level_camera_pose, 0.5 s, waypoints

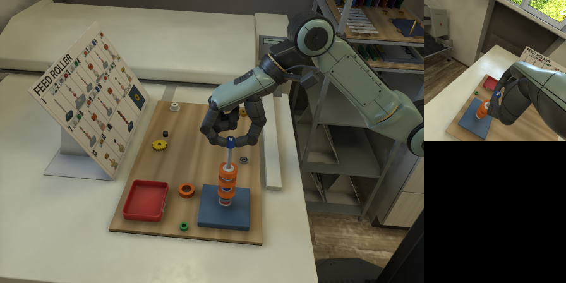R 50 448 530, -4 98 -20, -100 -4 3, 5, tips 23 38 128, 24 71 131, 8 54 77, -13 51 69. Base. Camera 663, 2 64 77, 100 -3 0
R512612383496598480400496503005t500500500i500500500m500500500r500500500 B500500500

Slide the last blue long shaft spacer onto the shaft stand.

R513627382495596474400496503000t500506498i501494497m500500498r500500498
